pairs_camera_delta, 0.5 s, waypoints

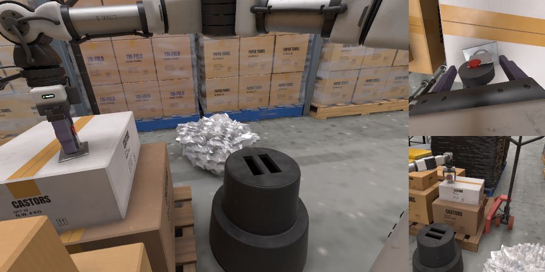R -306 6 427, 5 91 42, -52 -33 78, 96. Camera 798, -6 -90 -43

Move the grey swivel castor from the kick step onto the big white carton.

position x=+10 y=-91 z=-46 grip=+14
